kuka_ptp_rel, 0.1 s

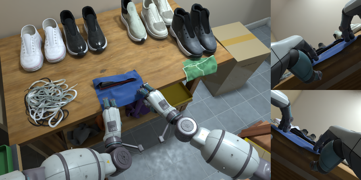R joints 2 13 -28 106 -88 -20 93, 564 -23 753, 76 14 -64, 63 11 77, 37, tips 22 30 153, 30 87 155, 6 88 155. L joints 69 46 -120 108 -59 -80 128, 567 138 753, 76 -14 -64, -62 12 -77, 37, tips 22 -30 153, 30 -87 155, 6 -88 155. Torso joints 520. Base. Camera 169 220 1495, 50 -25 -83, -43 -90 1

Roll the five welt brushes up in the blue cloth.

R: PTP_REL {A1 -0.04, A2 -0.01, A3 0.04, A4 0.13, A5 0.28, A6 0.04, A7 -0.31}
R: GRIP(30.1)
R: SET_thumb({thumb_x 0.1, thumb_y 1.2, thumb_z 0.0})
R: SET_index({index_x 0.1, index_y -1.6, index_z 0.1})
L: PTP_REL {A1 0.05, A2 0.09, A3 0.05, A4 0.20, A5 0.04, A6 0.02, A7 -0.14}
L: GRIP(29.4)
